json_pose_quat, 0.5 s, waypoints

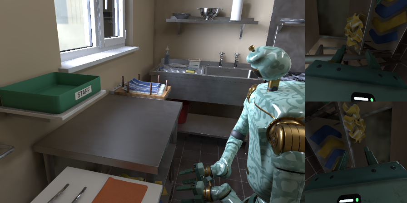R 454 -57 629, 93 13 -34, 34 2 94, 48. L 449 72 630, 92 -14 -38, -37 5 -93, 60. Base. Camera 404 932 1413, 21 -92 -34, -97 -24 3
{"right": {"position": [0.454, -0.057, 0.629], "rotation": [0.369, 0.547, 0.610, 0.439], "gripper": 0.048}, "left": {"position": [0.449, 0.072, 0.630], "rotation": [0.363, -0.543, 0.628, -0.424], "gripper": 0.060}, "base": [0.000, 0.000, 0.000]}

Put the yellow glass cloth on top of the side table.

{"right": {"position": [0.462, -0.069, 0.619], "rotation": [0.294, 0.601, 0.544, 0.507], "gripper": 0.044}}
